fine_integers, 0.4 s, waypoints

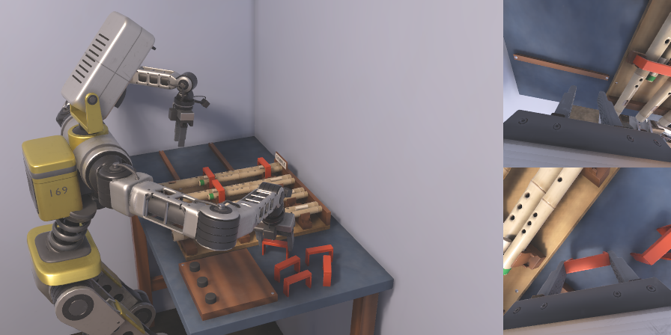R 464 -260 43, 24 25 -94, 71 -70 0, 74. L 398 307 147, -17 2 -98, -10 -100 0, 40. Base. Camera -226 -1457 988, 41 79 -45, 89 -46 0
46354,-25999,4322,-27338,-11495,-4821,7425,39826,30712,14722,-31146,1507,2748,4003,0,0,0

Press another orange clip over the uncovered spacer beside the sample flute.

46811,-25110,7322,-27457,-11348,-4870,6227,39831,30717,14714,-31159,1644,2718,4003,1,-1,-1
